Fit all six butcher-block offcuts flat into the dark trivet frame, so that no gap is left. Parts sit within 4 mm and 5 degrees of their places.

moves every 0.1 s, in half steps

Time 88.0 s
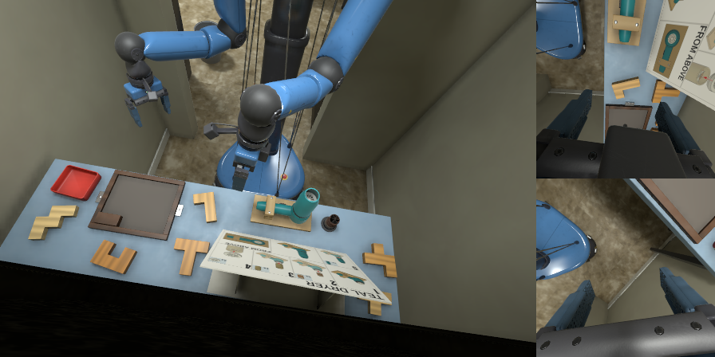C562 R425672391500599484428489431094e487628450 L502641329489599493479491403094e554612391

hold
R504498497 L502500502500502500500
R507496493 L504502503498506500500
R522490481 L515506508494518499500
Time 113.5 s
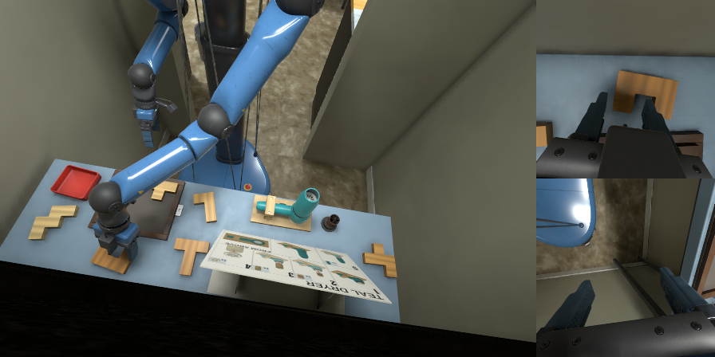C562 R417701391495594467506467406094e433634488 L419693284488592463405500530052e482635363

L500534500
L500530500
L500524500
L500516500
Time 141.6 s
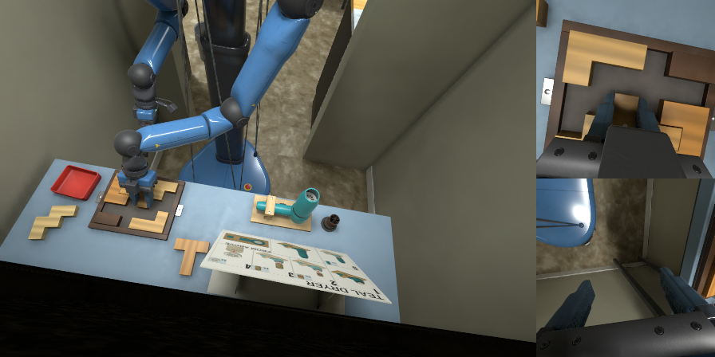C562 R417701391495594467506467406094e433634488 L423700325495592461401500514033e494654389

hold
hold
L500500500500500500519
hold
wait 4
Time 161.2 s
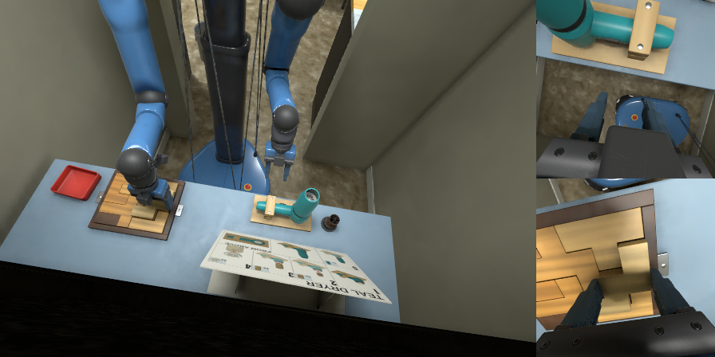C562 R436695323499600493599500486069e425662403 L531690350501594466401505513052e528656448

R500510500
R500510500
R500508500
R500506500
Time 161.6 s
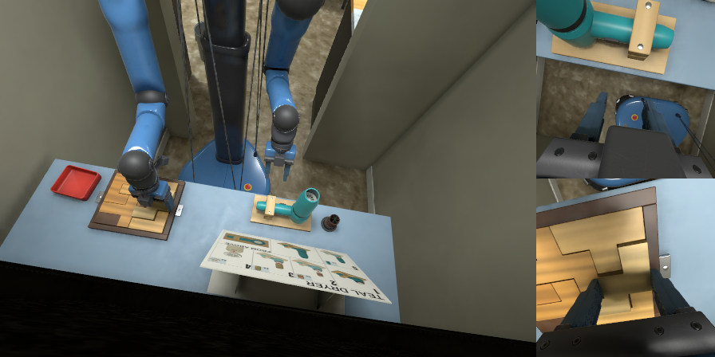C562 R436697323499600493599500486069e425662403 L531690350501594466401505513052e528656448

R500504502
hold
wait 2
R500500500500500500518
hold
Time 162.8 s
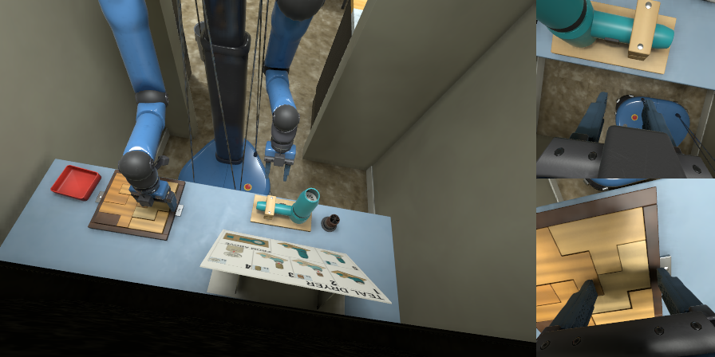C562 R436698323499600493599500486087e425662403 L531690350501594466401505513052e528656448

R500494500
R500486500498500500507
R498464502492500499500
R499442510483500496500
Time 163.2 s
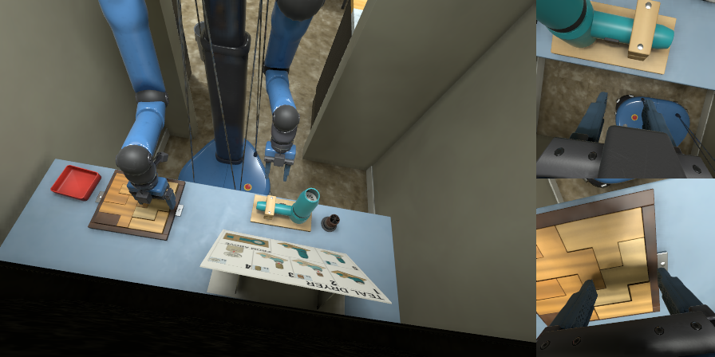C562 R436692324499599488599499486088e425662404 L531690350501594466401505513052e528656448

R496432533477500495500
R491434556473500495500
R489450572475500495500
R488468578483498494500
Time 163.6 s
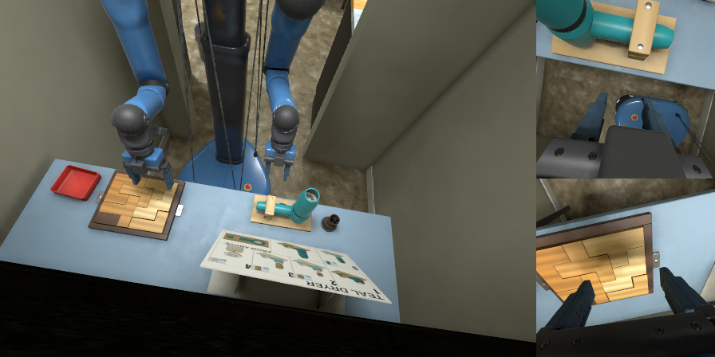C562 R434681334503596472599493487094e422664419 L531690350501594466401505513052e528656448

R489480570490498497500
R491486558494500499500
R494492535
R496496517
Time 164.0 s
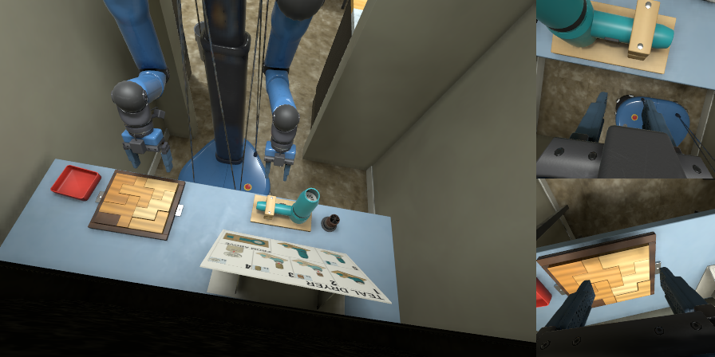C562 R432677347504594466599491488094e420663434 L531690351501594466401505513052e528656448

R499500506500500500500
R500500502
hold
hold
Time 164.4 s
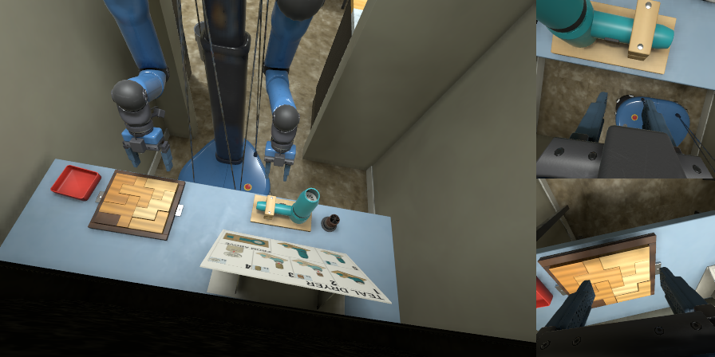C562 R432677348504594466599491488094e420663435 L531690350501594466401505513052e528656448

hold
hold
hold
hold
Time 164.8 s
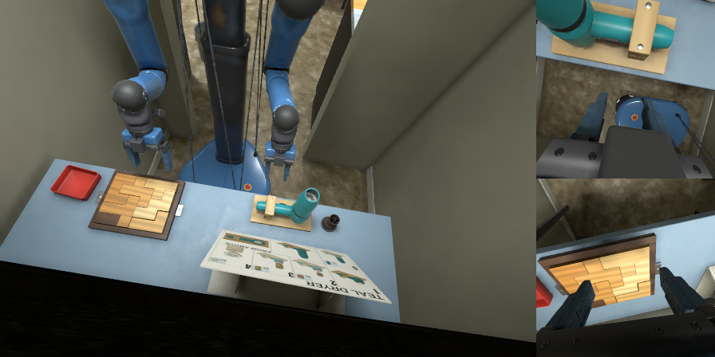C562 R432677348504594466599491488094e420663435 L531690350501594466401505513052e528656448

hold
hold
hold
hold
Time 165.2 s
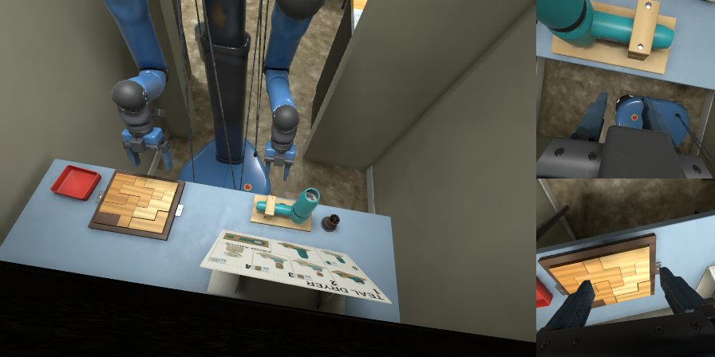C562 R432677348504594466599491488094e420663435 L531690350501594466401505513052e528656448

done
